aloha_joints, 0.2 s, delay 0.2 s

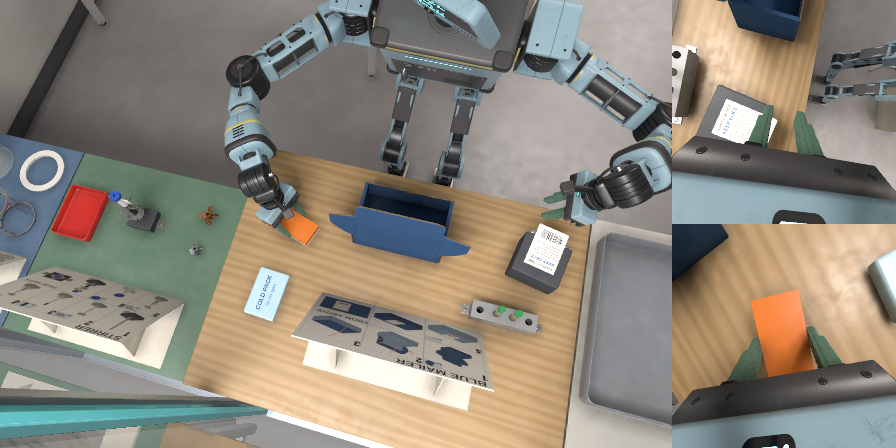R joints 105 47 -75 79 -84 78 -43, 612 -273 26, 12 36 -92, 95 -30 0, 61. L joints 98 68 -45 102 -67 101 -50, 457 342 176, 0 -47 -88, -100 -1 0, 30. Torso joints 394. Base. Camera 1000 63 1337, -30 -16 -94, -29 95 -7
[1.710, 1.190, -0.777, 1.785, -1.177, 1.766, -0.879, 0.27, 1.838, 0.825, -1.301, 1.376, -1.470, 1.359, -0.756, 0.56, 0.394, 0.000, 0.000, 0.000]

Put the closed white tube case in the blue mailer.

[1.709, 1.190, -0.777, 1.784, -1.177, 1.766, -0.880, 0.27, 1.923, 0.836, -1.307, 1.435, -1.425, 1.429, -0.707, 0.46, 0.395, 0.000, 0.000, 0.000]
